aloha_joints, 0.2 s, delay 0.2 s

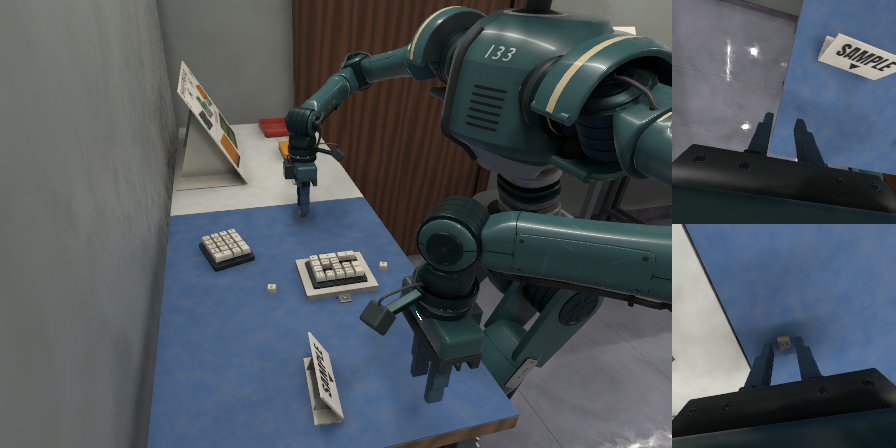R joints 48 66 -71 119 -114 80 52, 357 -284 30, 1 0 -100, 1 100 0, 30. L joints 56 84 -70 128 -101 81 44, 323 343 107, 0 0 -100, 1 -100 0, 30. Torso joints 412. Base. Camera 536 677 540, -23 -84 -50, -97 25 3
[0.982, 1.466, -1.221, 2.230, -1.763, 1.416, 0.776, 0.27, 0.840, 1.158, -1.245, 2.077, -1.990, 1.395, 0.915, 0.27, 0.412, 0.000, 0.000, 0.000]

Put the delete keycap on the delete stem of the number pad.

[0.981, 1.466, -1.221, 2.230, -1.763, 1.416, 0.776, 0.27, 0.819, 1.130, -1.263, 2.032, -2.017, 1.372, 0.882, 0.22, 0.412, 0.000, 0.000, 0.000]
